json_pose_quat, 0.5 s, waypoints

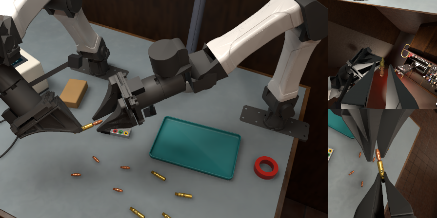R 427 -109 209, 7 62 -78, 69 54 49, 8. L 396 -74 203, 68 -70 -19, 67 71 -21, 26. Camera 740 208 736, -61 -24 -75, -38 93 1
{"right": {"position": [0.427, -0.109, 0.209], "rotation": [0.090, -0.361, -0.872, -0.317], "gripper": 0.008}, "left": {"position": [0.396, -0.074, 0.203], "rotation": [0.555, 0.222, 0.739, -0.310], "gripper": 0.026}}

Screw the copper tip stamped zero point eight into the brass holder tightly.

{"right": {"gripper": 0.000}, "left": {"position": [0.396, -0.074, 0.212], "rotation": [0.311, -0.203, 0.739, -0.562]}}
